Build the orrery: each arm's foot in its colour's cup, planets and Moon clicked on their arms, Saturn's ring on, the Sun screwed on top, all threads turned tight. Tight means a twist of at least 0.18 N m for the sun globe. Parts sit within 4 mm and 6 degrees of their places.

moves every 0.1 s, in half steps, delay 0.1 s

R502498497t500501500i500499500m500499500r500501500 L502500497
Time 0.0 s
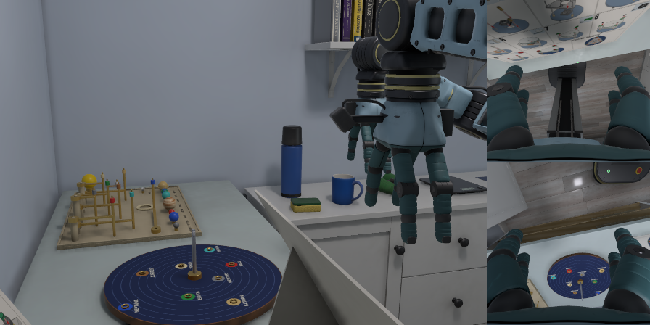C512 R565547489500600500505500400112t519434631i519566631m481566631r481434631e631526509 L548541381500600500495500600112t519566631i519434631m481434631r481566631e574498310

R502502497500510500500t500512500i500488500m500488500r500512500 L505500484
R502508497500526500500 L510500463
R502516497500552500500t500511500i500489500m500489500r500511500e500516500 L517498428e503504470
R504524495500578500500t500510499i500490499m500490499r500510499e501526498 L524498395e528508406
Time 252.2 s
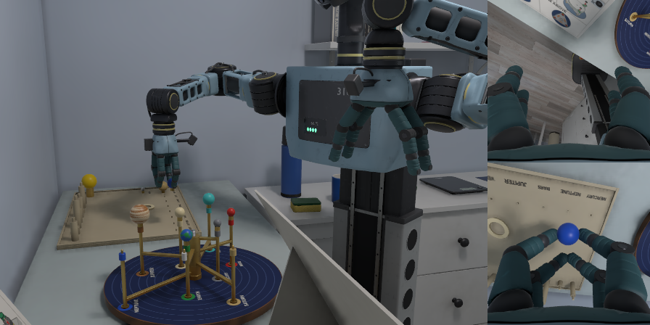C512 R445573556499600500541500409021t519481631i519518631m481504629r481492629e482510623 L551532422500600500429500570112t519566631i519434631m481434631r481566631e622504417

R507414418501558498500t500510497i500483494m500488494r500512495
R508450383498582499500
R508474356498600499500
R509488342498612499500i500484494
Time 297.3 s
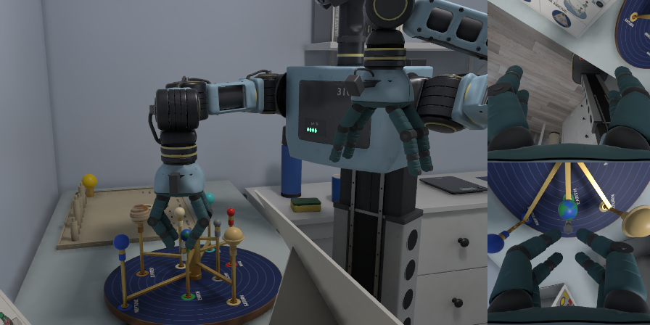C512 R472570438500600500600500496016t518484631i519516631m481516631r481484631e467518514 L551532422500600500429500571112t519566631i519434631m481434631r481566631e622504417

Rt500505500i500495500m500495500r500504501
Rt500505500i500495500m500495500r500504501
Rt500505500i500495500m500495500r500504500
Rt500506500i500495500m500495500r500506500
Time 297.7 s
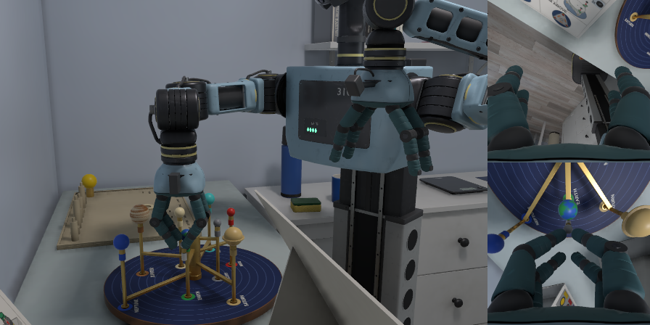C512 R472570438500600500600500496004t518490631i519511631m481510631r481489631e467518514 L551532422500600500429500571112t519566631i519434631m481434631r481566631e622504417

Ri500495500m500495500r500506500
Ri500496500r500505500
R500504503t501507496i500489495m500490495r500510495
R500510503t501506497i500491496m500492496r500507496
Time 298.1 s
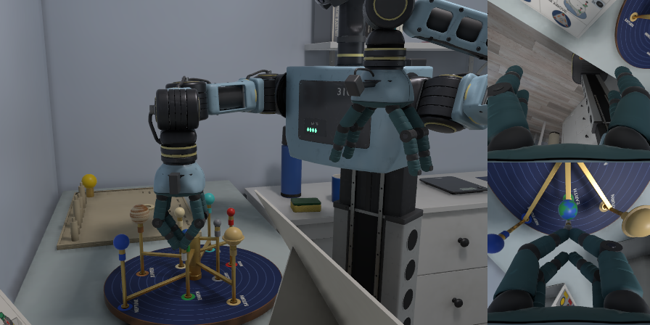C512 R472570438500600500600500496000t518494632i519507632m481507632r481493632e467518514 L551532422500600500429500571112t519566631i519434631m481434631r481566631e622504417

R500514503t500505498i500493497m500494497r500505497
R499514504m500494498r500505498
R499514504t500507497i500490495m500491496r500509496
R499516504
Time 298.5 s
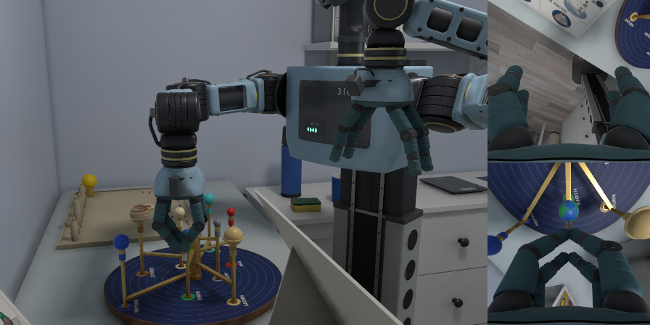C512 R472572438500600500600500496000t518495631i519507631m481506631r481493631e467519514 L551532422500600500429500571112t519566631i519434631m481434631r481566631e622504417

R500518503
Ri500490496m500491496r500510496
R499518502t500507497i500488495m500489495r500511495
Rt500506498i500490497m500491496r500509496
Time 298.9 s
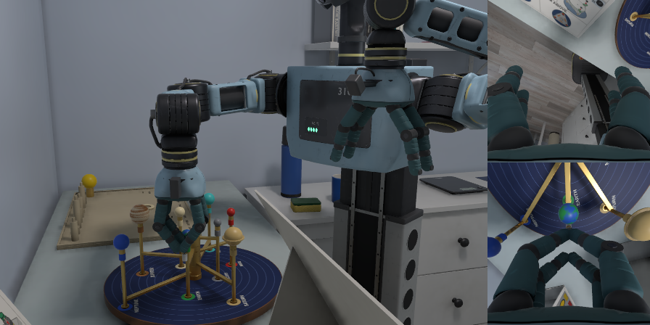C512 R473572438500600501600500496000t519495631i519507631m481505631r481494631e467519514 L551532422500600500429500570112t519566631i519434631m481434631r481566631e622504417

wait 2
R499518502
R499520502
R499522502
hold
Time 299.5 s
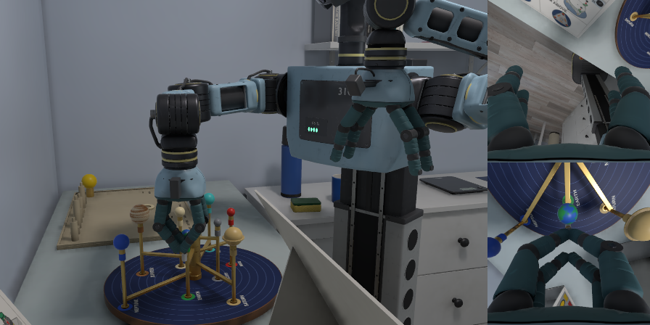C512 R473572438500600501600500496000t519495631i519506631m481505631r481494631e468519514 L551532422500600500429500570112t519566631i519434631m481434631r481566631e622504417

hold
R497526500
hold
R496528502
R496530502
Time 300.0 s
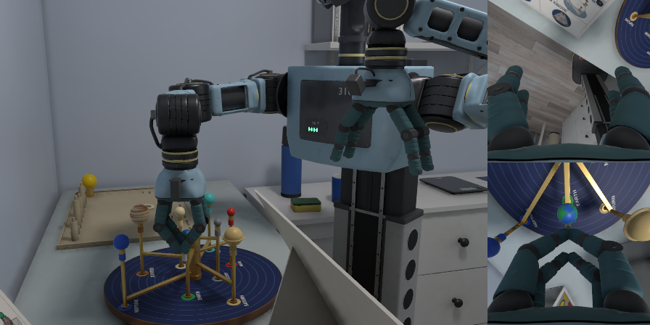C512 R473572438500600501600500496000t519495631i519506631m481505631r481494631e468519513 L551532422500600500429500570112t519566631i519434631m481434631r481566631e622504416

hold
hold
R497532500
R497534500
hold
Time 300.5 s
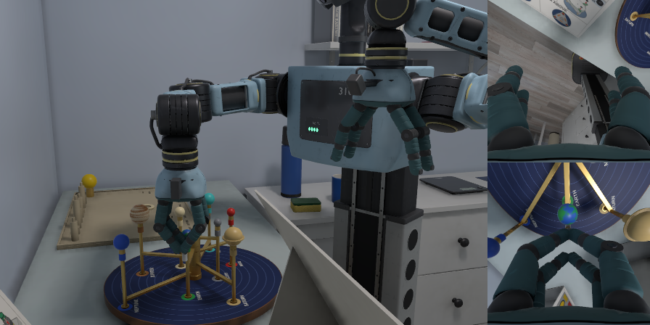C512 R473572438500600501600500496000t519495631i519506630m481505631r481494631e468519513 L551532422500600500429500570112t519566631i519434631m481434631r481566631e622504416

R494536501
R494536501
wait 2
R494528501
R493522500
R493514500
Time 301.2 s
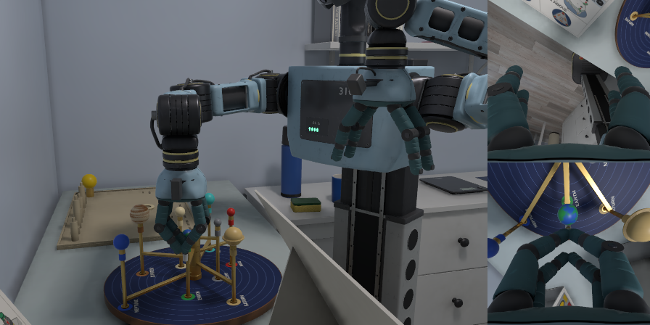C512 R473573438500600502600500496000t518495631i519507630m481505631r481494631e468519513 L552532422500600500429500570112t519566631i519434631m481434631r481566631e622504416

R493510500
R496510499
R497512500
R499516502
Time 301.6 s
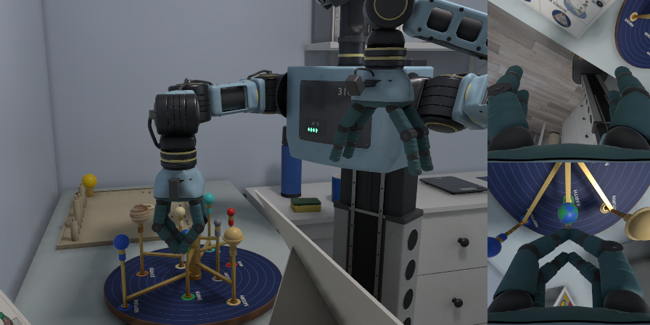C512 R472572438500600501600500495000t519495631i519507631m481505631r481494631e468519513 L551532422500600500429500571112t519566631i519434631m481434631r481566631e622504416

R499520502
R497522500
R496526499
R496528499
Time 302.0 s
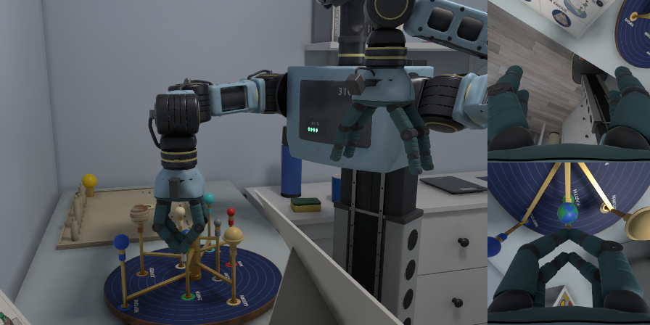C512 R472572438500600501600500495000t519495631i519507631m481505631r481494631e468519514 L551532422500600500429500571112t519566631i519434631m481434631r481566631e622504417

R496530499
hold
hold
hold
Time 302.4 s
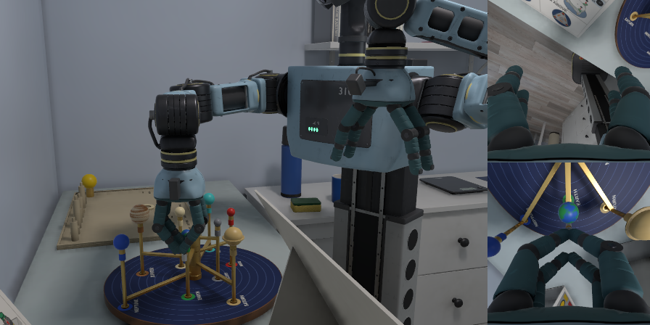C512 R472572438500600501600500496000t519495631i519506631m481505631r481494631e469520513 L551532422500600500429500570112t519566631i519434631m481434631r481566631e622504417

R494490501
R494456501e491474506
R497450500
R500458503t500506497i500490495m500490495r500510495
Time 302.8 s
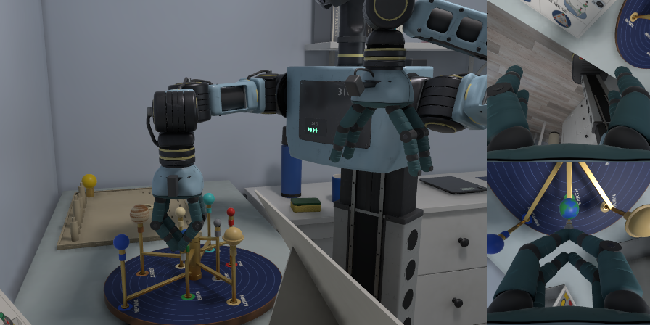C512 R471570437500600501600500496000t519496631i519506631m481505631r481494631e468519513 L551533421500600500429500570112t519566631i519434631m481434631r481566631e622504417

Rt500508497i500488495m500489495r500511495
Rt500509496i500487493m500487494r500513494
Ri500485492m500486493r500514493
Rt500510495
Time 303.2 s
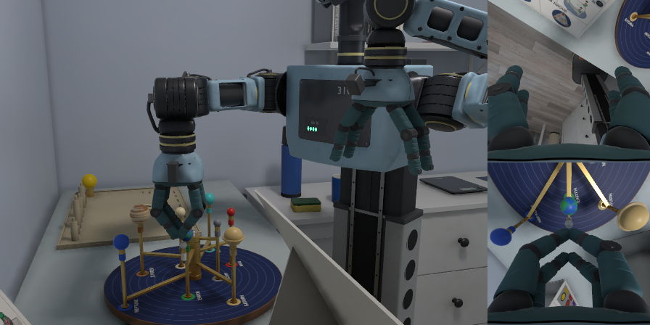C512 R472566437500600500600500496000t519495631i519506632m481505631r481494631e467516514 L551532422500600500429500571112t519566631i519434631m481434631r481566631e623503417

Rt500511494i500483491m500484492r500516492
Rt500512494i500482490m500483491r500517491
Rt500505497i500491495m500492496r500508496
Rt500502499i500495498m500496498r500504498
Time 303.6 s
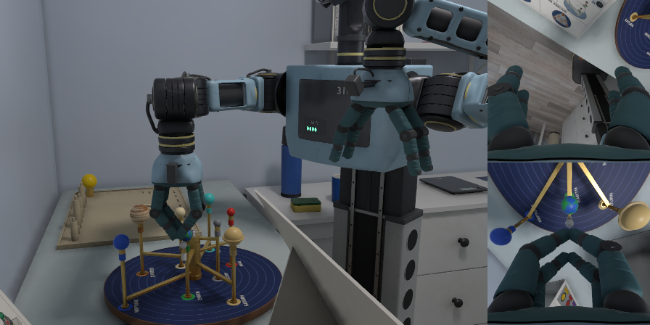C512 R472566437500600500600500496000t519496631i519506631m481505631r481494631e468516514 L551532422500600500429500571112t519566631i519434631m481434631r481566631e622503417

R500500503i500496498m500497498
Rr500504498
hold
Rt500502498
hold
Rt500499500i500499499m500499500r500500499
Rt500486504i500515504m500515504r500485504
Rt500467506i500536506m500531506r500469506
